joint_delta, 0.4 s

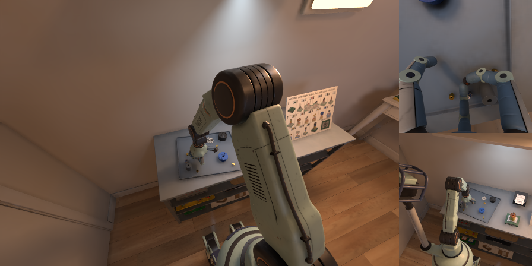R joints -9 32 111 -3 28 -113, 438 69 833, 1 0 -100, -57 82 -1, 44, tips 0 -67 145, 11 4 131, -10 2 131. Torso joints 268. Base. Camera 49 187 1515, 64 -20 -74, -30 -95 0

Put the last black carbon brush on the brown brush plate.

R516449497530563711485t500500500i494499496m506500496 B500500500
